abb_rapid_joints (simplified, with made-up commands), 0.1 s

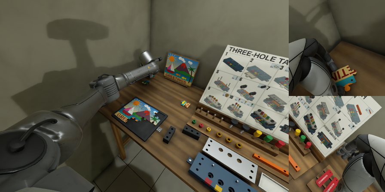R joints 49 116 -53 118 -79 42 -165, 479 -428 1049, 0 0 -100, 99 14 0, 104, tips 9 -10 133, 25 112 135, 7 113 135, -11 113 131. L joints 60 36 -47 48 32 -61 81, 886 393 848, 19 -17 -97, -66 -75 0, 22, tips 15 -23 123, 17 -74 124, 7 -47 80, -11 -43 71. Torso joints 679. Base. Head 28 42. Camera 129 38 1384, 66 35 -67, 47 -88 0
T_ROB_R: MoveAbsJ [48.8,116.2,-53.0,117.8,-79.3,41.5,-165.2], v10, fine, tool0;
T_ROB_R: g_MoveTo 103.7;
T_ROB_R: Set_thumb [8.8,-10.0,133.1];
T_ROB_R: Set_index [24.9,112.3,134.9];
T_ROB_R: Set_middle [6.5,112.7,135.3];
T_ROB_R: Set_ring [-11.4,113.1,131.3];
T_ROB_L: MoveAbsJ [59.5,35.6,-47.5,48.4,32.0,-61.2,81.1], v10, fine, tool0;
T_ROB_L: g_MoveTo 21.7;
T_ROB_L: Set_thumb [15.1,-22.7,122.7];
T_ROB_L: Set_index [17.2,-74.0,124.5];
T_ROB_L: Set_middle [6.7,-47.3,80.3];
T_ROB_L: Set_ring [-10.6,-43.2,70.8];
Set_torso [678.7];
Set_base [0.0,0.0,0.0];
Set_head [27.7,41.8];

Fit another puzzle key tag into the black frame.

T_ROB_R: Set_thumb [8.8,-9.9,133.1];
T_ROB_L: MoveAbsJ [59.6,35.6,-47.5,48.3,32.0,-61.2,81.1], v10, fine, tool0;
T_ROB_L: g_MoveTo 5.8;
T_ROB_L: Set_thumb [15.1,-28.2,121.6];
T_ROB_L: Set_index [18.2,-69.2,122.4];
T_ROB_L: Set_middle [6.7,-47.3,77.3];
T_ROB_L: Set_ring [-10.6,-43.7,68.3];
